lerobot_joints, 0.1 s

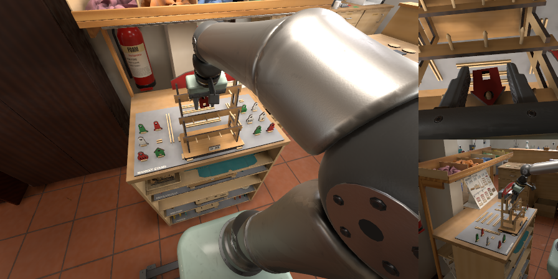R joints 6 -11 8 114 1 59 2, 433 24 220, 32 0 -95, 0 100 0, 46. Torso joints 394. Base. Camera 7 129 551, 62 -18 -76, -28 -96 0
{"j1.pos": 5.7, "j2.pos": -11.5, "j3.pos": 8.4, "j4.pos": 114.0, "j5.pos": 1.0, "j6.pos": 58.6, "j7.pos": 2.3, "grip.pos": 42, "t1.pos": 393.6, "forward.pos": 0.0, "left.pos": 0.0, "turn_left.pos": 0.0}

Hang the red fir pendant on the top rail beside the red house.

{"j1.pos": 5.7, "j2.pos": -11.5, "j3.pos": 8.4, "j4.pos": 114.0, "j5.pos": 1.0, "j6.pos": 58.6, "j7.pos": 2.2, "grip.pos": 42, "t1.pos": 393.6, "forward.pos": 0.0, "left.pos": 0.1, "turn_left.pos": 0.0}
